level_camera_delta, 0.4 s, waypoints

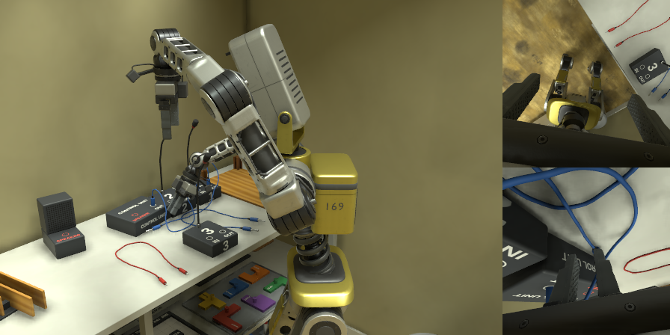R -296 832 1754, -49 82 -30, 51 0 -86, 20. L -201 366 1251, 0 100 0, 2 0 100, 110. Base. Camera 1688, 0 35 94, 100 0 0

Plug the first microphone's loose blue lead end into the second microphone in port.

R501539500501500501500 B500500500
